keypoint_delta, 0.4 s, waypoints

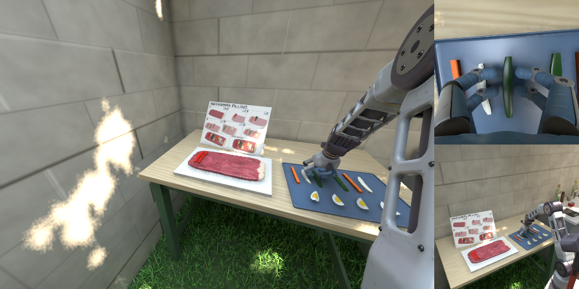R 470 440 552, 10 93 35, 96 0 -28, 26, tips 18 -21 131, 18 21 131, -18 21 131, -18 -21 131. Base. Camera 460, 0 46 89, 100 0 0

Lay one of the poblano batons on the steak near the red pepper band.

R500504500507499498493499501t500504500i500496500m500496500r500504500 B500500500
